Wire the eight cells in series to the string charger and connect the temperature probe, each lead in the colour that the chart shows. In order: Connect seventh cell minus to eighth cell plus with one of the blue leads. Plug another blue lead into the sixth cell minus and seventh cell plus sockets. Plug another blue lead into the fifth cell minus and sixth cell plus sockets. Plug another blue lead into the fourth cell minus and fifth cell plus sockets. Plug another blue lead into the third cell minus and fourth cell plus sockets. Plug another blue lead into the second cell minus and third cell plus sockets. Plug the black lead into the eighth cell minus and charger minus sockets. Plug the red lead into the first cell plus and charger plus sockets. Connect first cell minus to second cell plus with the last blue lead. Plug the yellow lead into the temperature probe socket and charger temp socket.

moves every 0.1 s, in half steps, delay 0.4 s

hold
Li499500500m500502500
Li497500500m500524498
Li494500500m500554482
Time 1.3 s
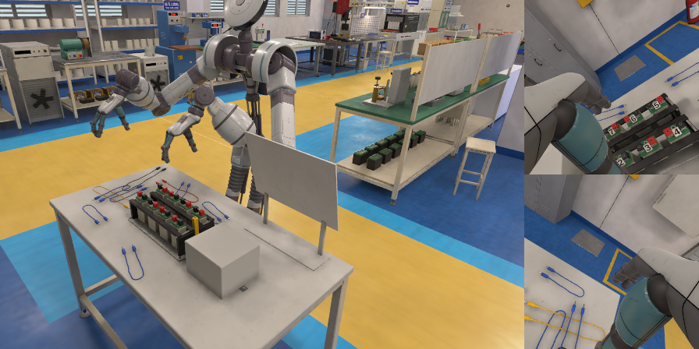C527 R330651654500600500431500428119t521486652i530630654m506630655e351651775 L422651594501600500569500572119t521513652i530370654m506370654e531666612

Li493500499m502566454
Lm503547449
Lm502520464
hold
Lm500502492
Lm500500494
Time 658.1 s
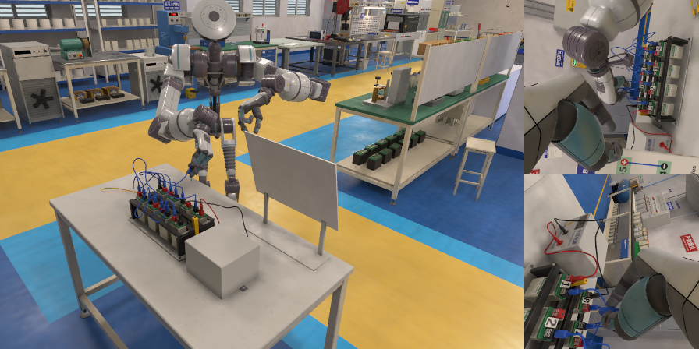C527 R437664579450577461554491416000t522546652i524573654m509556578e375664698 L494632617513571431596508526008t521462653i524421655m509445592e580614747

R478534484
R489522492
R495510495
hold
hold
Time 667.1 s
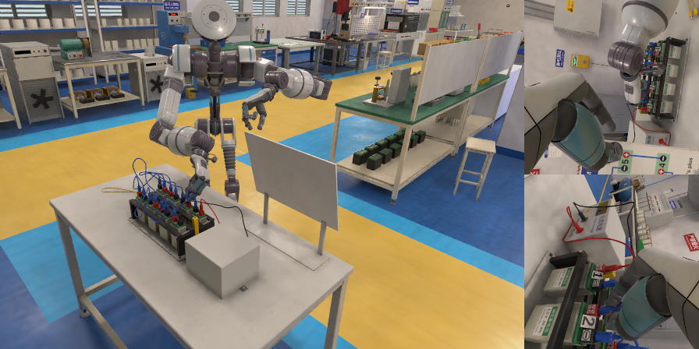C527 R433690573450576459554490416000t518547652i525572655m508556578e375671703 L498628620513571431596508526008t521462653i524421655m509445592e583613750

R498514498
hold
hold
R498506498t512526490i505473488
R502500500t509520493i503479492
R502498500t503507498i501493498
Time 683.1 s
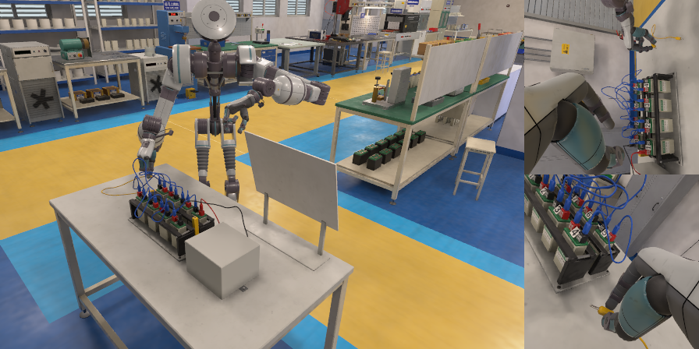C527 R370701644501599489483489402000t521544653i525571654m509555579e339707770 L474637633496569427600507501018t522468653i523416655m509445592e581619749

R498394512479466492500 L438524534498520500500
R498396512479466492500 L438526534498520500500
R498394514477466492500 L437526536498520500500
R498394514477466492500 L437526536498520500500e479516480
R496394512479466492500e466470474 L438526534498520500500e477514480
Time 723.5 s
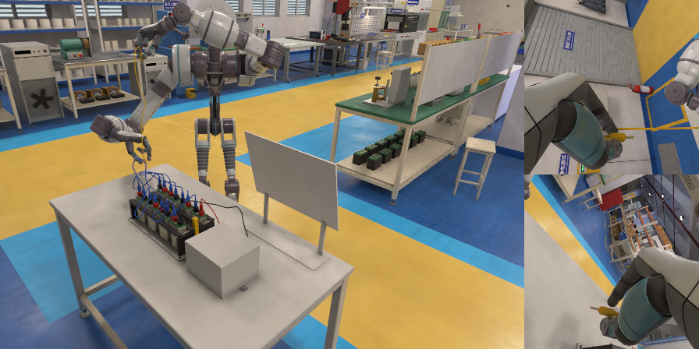C527 R363687657547578458584476549008t521538653i523578655m509554593e309689765 L371564658472572436595509469000t522458652i525431654m509444578e513565704

Rt500502499i500496499
Rt501507498i501492497m500500497
Rt501512496i502488495m500499496
Rt501513496m500499496
Rt501513496i502488496m500500496
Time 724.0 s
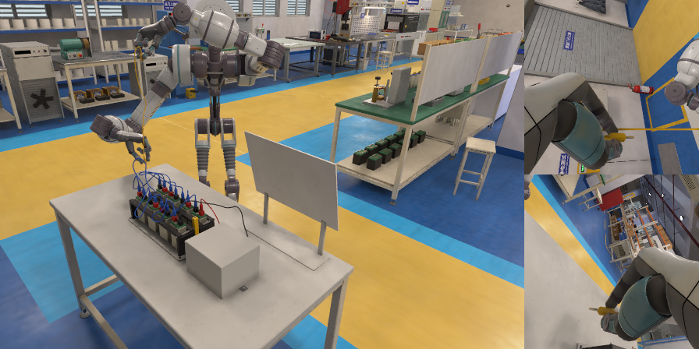C527 R362687657546578458584476549001t521542654i524572656m509554593e309689765 L371564658472572436595509469000t522458652i525431654m509444578e513565704

Rm500500496
Rm500500496
Ri502487496m500500496
hold
Rt502512497m500500496
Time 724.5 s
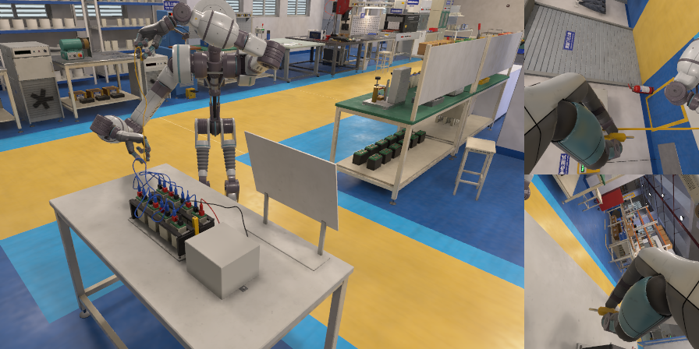C527 R362687657546578458584476549000t521544653i524571655m509554588e309689765 L371564658472572436595509469000t522458652i525431654m509444578e513565704

hold
R500498500 L502500500
R508492499502502498500m500501498 L512506500
R518484499505504495500 L529516499500498500500
R538472500510508491500 L557530497500496500500
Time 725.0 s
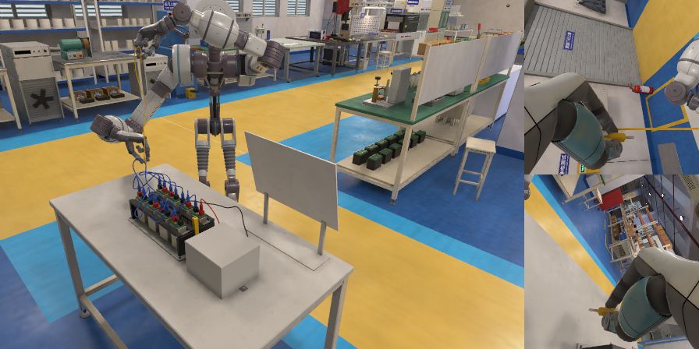C527 R362687657546578458584476549000t521544653i524571655m509554582e309689765 L371564658472572436595509469000t522458652i525431654m509444578e513565704

R553458499516512488500m500501499 L584542498500494500500
R563448498518512487500 L600548498500494500500e591536525
R567444497519514485500 L604550499502494500500e596538532
R567446499519514483500 L604552499502494500500e593542536
R565448499519514483500 L602556499502494500500e591546539
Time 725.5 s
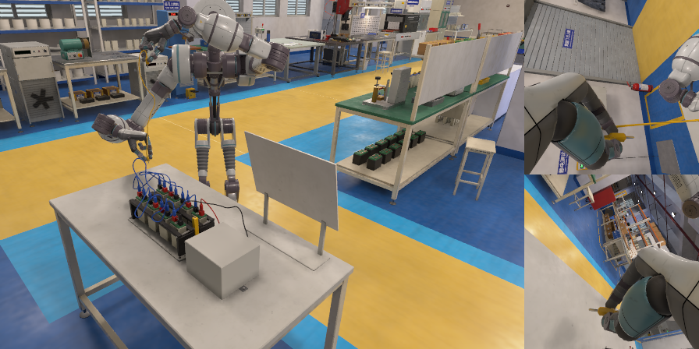C527 R368683657548578460585470544000t521544653i524571655m509555579e311690764 L379569658474571435595509471000t522458652i525431654m509444578e519568705

R565448499519514483500 L600554498500494498500e588544543
R565446497519516483500 L600554498500494498500e585542549
R567446499519516483500 L602554499502494498500e583544552
R567446499519514483500 L604552499502494500500e580542558
R567448499519514483500 L604554499502494500500e577544561
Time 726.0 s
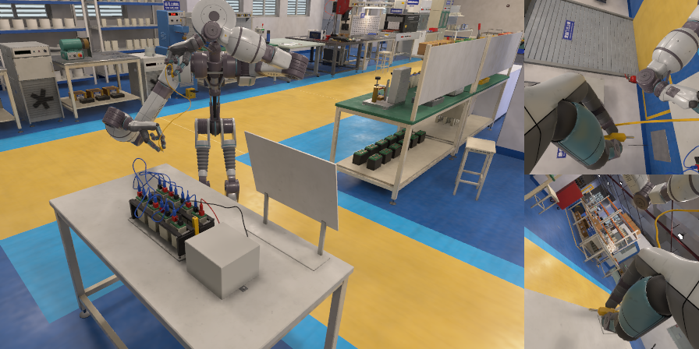C527 R385669657554578468584452526000t521544653i524571655m509556579e317692758 L406582657477571434597510477000t522458652i525431654m509444578e544579714

R565446499519514483500 L602552499500494500500e574540567
R565446499519516483500 L600554496500494498500e568538568
R565446499519516483500 L600554496500492498500e565534572
R565448499519516483500 L602554499502492500500
R567448499519514483500 L602552499502494500500
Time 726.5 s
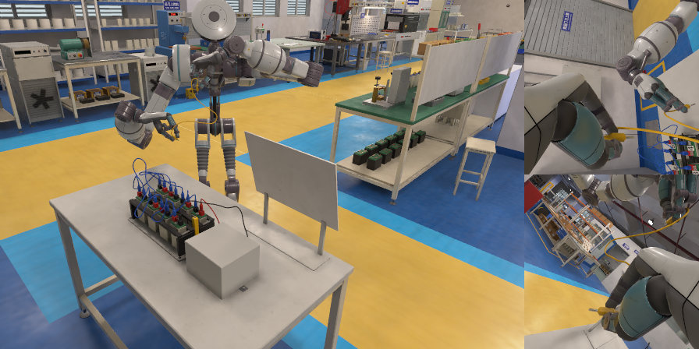C527 R403654657561575475578438504000t521544653i524571655m509556579e326695752 L433596657480571433598510482000t522458652i525431654m509444578e565591728

R567446499519514483500 L602552499500494500500
R567448501519514485500e550508478 L602554499500494498500e548524579
R565448501519516485500 L602554499500494498500e545518580
R565446499519516483500 L602552497500492500500e540518580
R565448499519516483500 L602556499502492500500e536520577
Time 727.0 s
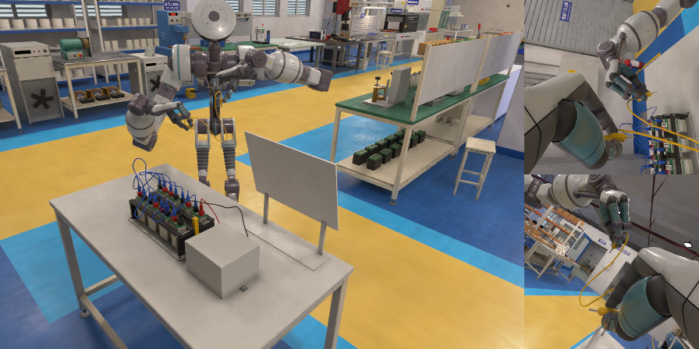C527 R419642656567571479569430484000t521544653i524571655m509556579e335696746 L457609657484571432599510487000t522458652i525431654m509444578e582601747

R567448499519516483500 L602552497500494500500e530516574
R567448501519516485500 L602554497500494498500e527514571
R567446501519516485500t503512496 L602550497500492500500e523510569
R563450500519514485500 L598550498500492500500e520508564
R557456499517514485500e550494478 L589548499500494500500e515508555
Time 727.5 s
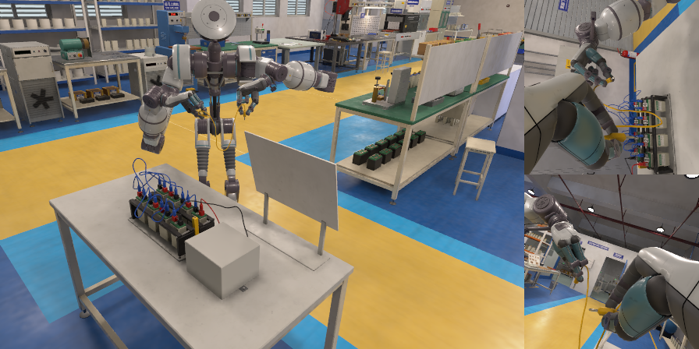C527 R438626656575564483554426460000t521544653i524571655m509556579e349697739 L487624656488572431599510494000t522458652i525431654m509444578e593607768

R543464499512510490500e519488481 L567532499500496498500
R526480500507508493500e500490488 L541524499
R510488500 L516510499
L502504498500498500500
hold
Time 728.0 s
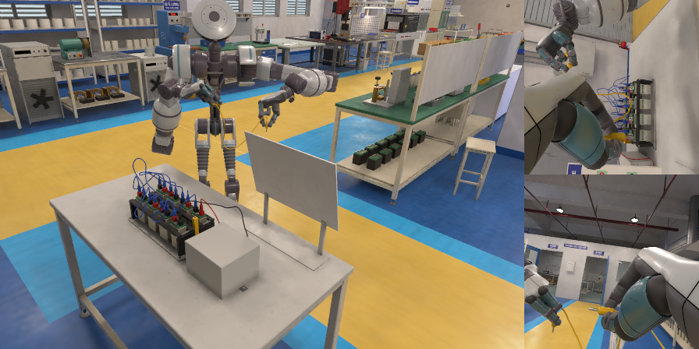C527 R455613657580557484539429442000t522544653i524571655m509556579e365697732 L513637656492571430599510499000t522458652i525431654m509444578e599610786

hold
hold
hold
hold
hold
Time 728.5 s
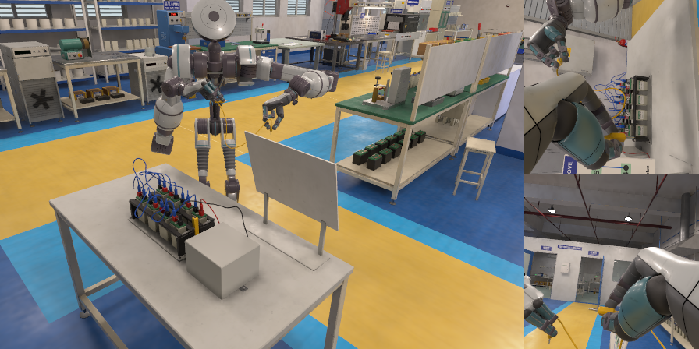C527 R457610656581556483536429439000t522544653i524571655m509556579e365695730 L516639656493572430600510500000t522458652i525431654m509444578e600610789

B501501500
B503503501
B505505502
R502502498 B507508503
B510510503
B512512504
B514514505
B515517505
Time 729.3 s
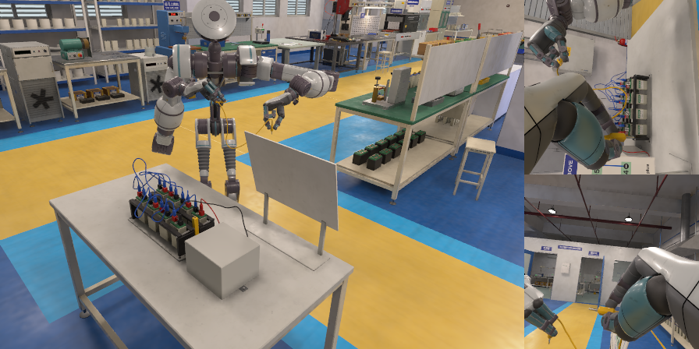C527 R458610656581555483536429440000t522544653i524571655m509556579e366695729 L517639656494571430600509500000t522458652i525431654m509444578e601610788

B517519506
B519520507
B521522508
B523524508
B525526508
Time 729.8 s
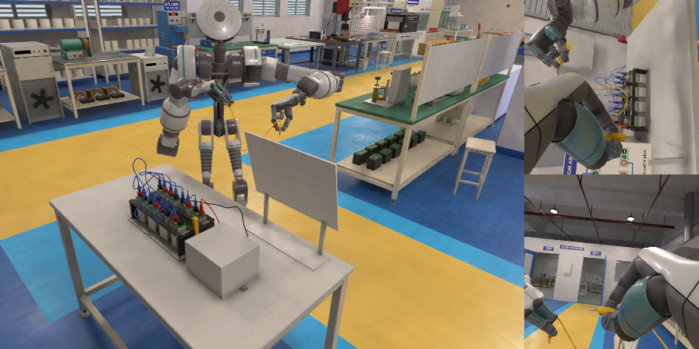C527 R469611651582556484537429440000t522544653i524571655m509556579e375695723 L528639651495572430600509502000t522458652i525431654m509444578e609610786

B527528509
B528530510
B529532511
B531533511
B532534511
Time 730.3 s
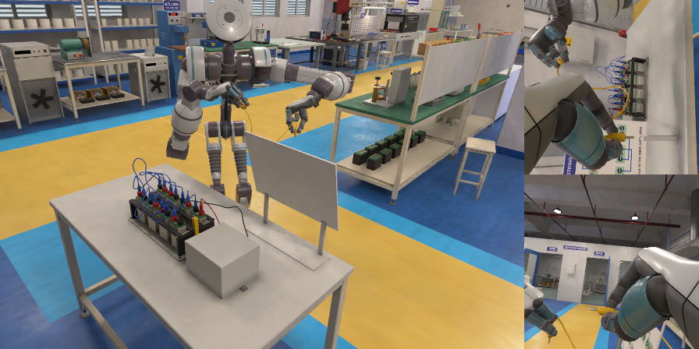C527 R485611644582556486538429441000t522544653i524571655m509556579e392695712 L544639646496571430599509504000t522458652i525431654m509444578e624610782

B534535511
B535537512
B536538513
B536539513
B537540513
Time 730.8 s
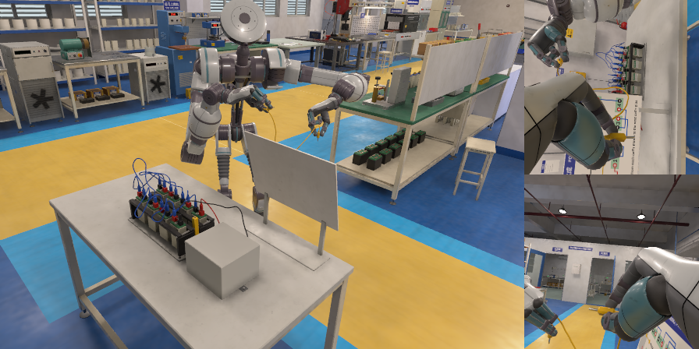C527 R513611633582556489541429443000t522544653i524571655m509556579e415695699 L572639637499571430599509508000t522458652i525431654m509444578e644610777

B538541513
B539541514
B539542514
B539542514
B540542514
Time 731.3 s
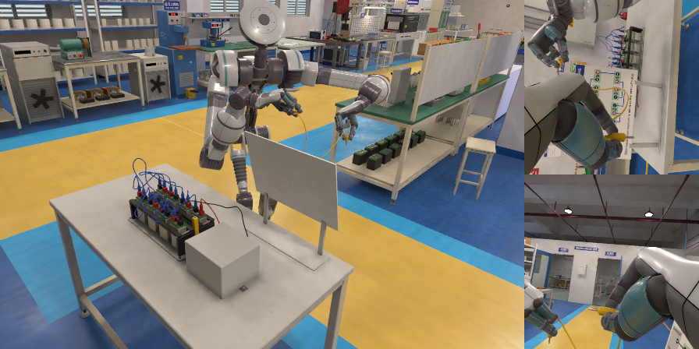C527 R542611623583556493543429444000t522544653i524571655m509556579e444695683 L600640630502572430599509513000t522458652i525431654m509444578e669610772

B540543514
B540543514
B540543514
B540542514
B540542514
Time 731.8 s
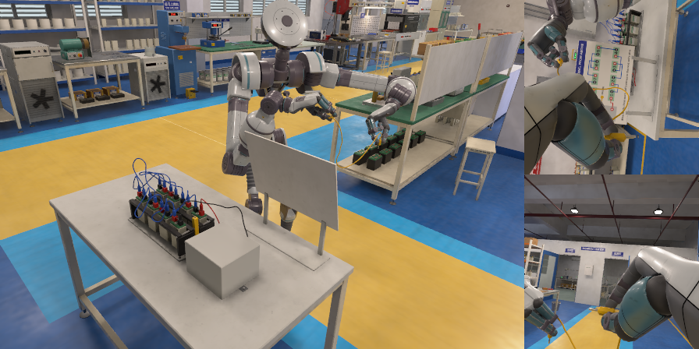C527 R580611612583556498546429447000t522544653i524571655m509556579e476695668 L638640622506572430598509518000t522458652i525431654m509444578e696610768

B539542514
B538541514
Rt502511497 B538541513
B538540513
B537539513
